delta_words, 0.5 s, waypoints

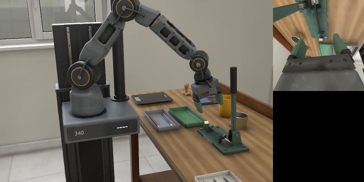R 283 396 1091, 27 96 5, -93 27 -25, 80. Camera 555, -1 29 96, 100 3 0

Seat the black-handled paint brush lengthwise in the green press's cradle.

R up 2 tipaway 0
